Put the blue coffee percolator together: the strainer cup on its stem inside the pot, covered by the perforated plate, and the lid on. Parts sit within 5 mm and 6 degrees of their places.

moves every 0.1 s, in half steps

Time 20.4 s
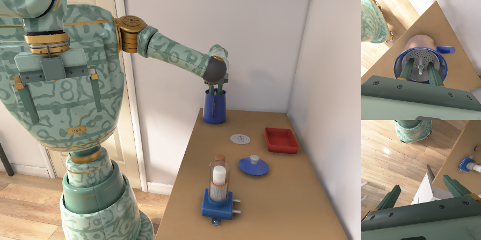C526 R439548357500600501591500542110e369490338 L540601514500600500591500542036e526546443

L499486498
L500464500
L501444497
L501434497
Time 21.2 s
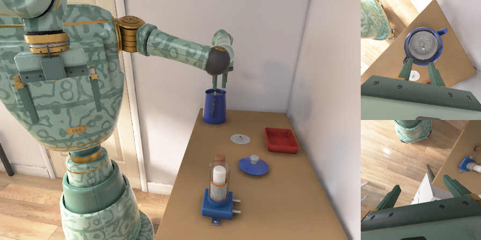C526 R439548357500600501591500542110e369490338 L544584505500600500591500542040e527537434

L538518408
L537540411
L531556420
L527570426
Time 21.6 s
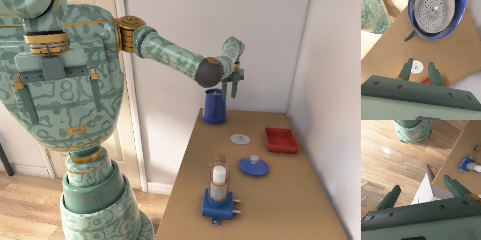C526 R439548356500600501591500542110e369490338 L552591486499600500591500542040e518545422

L525576431
L523580436
L522582439
L522582439
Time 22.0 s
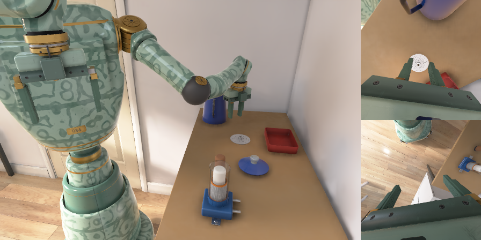C526 R439548356500600501591500542110e369490338 L558608471499600500591501542040e508558418

L521570446
L515550459
L509530475
L504512490
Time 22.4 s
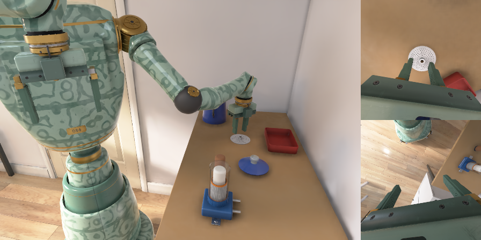C526 R439548356500600501591500542110e369490338 L561620462499600500591501542040e503564418

hold
hold
L506514500501500497500
L510530498
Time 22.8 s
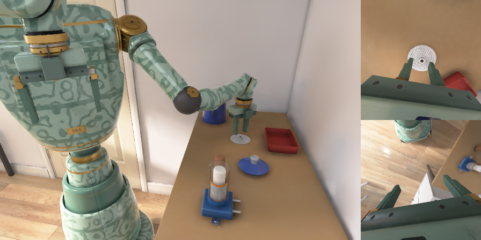C526 R439548356500600501591500542110e369490338 L562621462500600500591500542040e503565419

L508534499
L503526501
L501514502
hold
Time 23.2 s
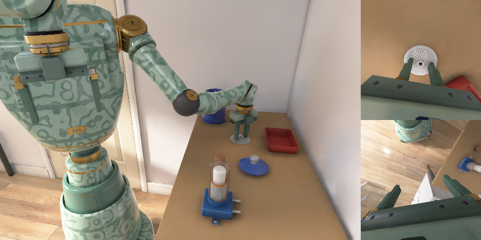C526 R439548356500600501591500542110e369490338 L563627461500600500591500542040e502567421

hold
hold
L498500501500500500460
hold
hold
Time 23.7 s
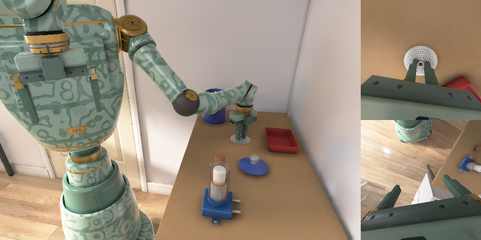C526 R439548356500600501591500542110e369490338 L563627462500600500591500542016e502568421

hold
L500486500
L499462503
L491436515
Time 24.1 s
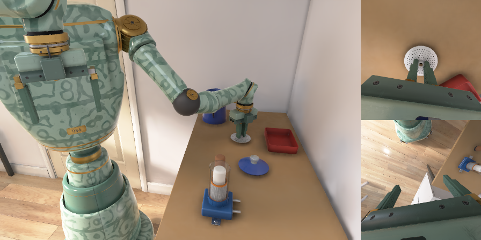C526 R439548356500600501591500542110e369490338 L563624462500600500591500542016e502566420

L481416532
L474406546
L471406551
L473406555
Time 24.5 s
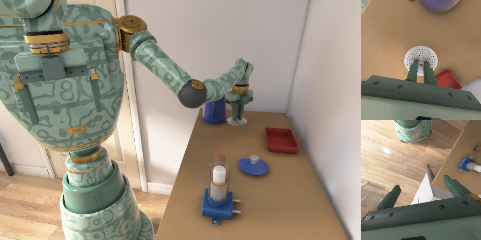C526 R439548356500600501591500542110e369490338 L558606470501600500591499542016e508557417

L475406558
L475410565499500503500
L474420572
L471436581
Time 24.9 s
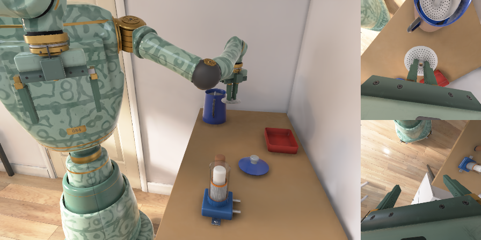C526 R439548356500600501591500542110e369490338 L553587484500600500591500542015e518542420

L465460593
L461486599
L459506599
L465512588
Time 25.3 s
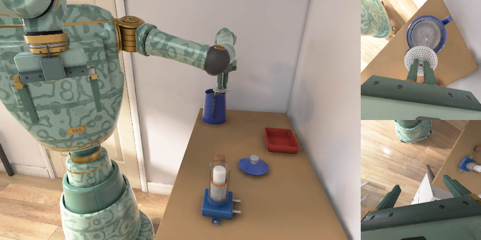C526 R439548356500600501591500542110e369490338 L545583504500600499591500542015e527536434

L474512567
L483508542
hold
L500500504
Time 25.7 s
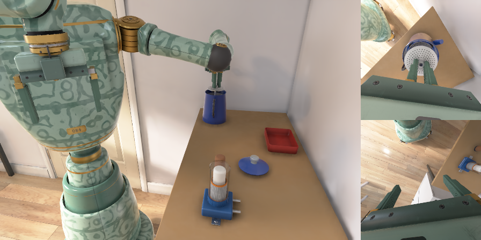C526 R439548357500600501591500542110e369490338 L541585514500600500591500542015e529536442

hold
hold
L494510502
L492520506
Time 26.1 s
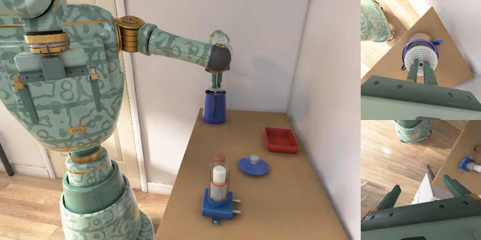C526 R439548356500600501591500542110e369490338 L541586514500600500591500542015e529536442

L493522505
L499520503
L498518501
L498518501
